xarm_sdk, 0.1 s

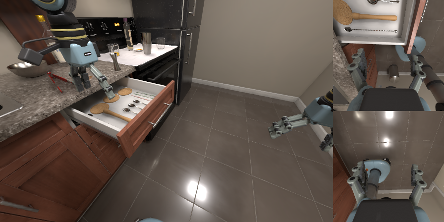R 515 -241 102, 0 0 -100, 0 -100 0, 104. L 334 375 214, 0 0 -100, 0 -100 0, 104. Camera 149 37 403, 69 33 -64, 43 -90 0
right.set_servo_cartesian([515.2, -241.1, 101.7, 180.0, 0.1, 0.0])
right.set_gripper_position(850)
left.set_servo_cartesian([333.6, 374.5, 214.3, -180.0, 0.0, 0.0])
left.set_gripper_position(850)

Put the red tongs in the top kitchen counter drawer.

right.set_servo_cartesian([514.7, -241.4, 87.3, 179.8, 0.5, 0.0])
left.set_servo_cartesian([333.9, 374.6, 201.8, -180.0, 0.0, 0.0])
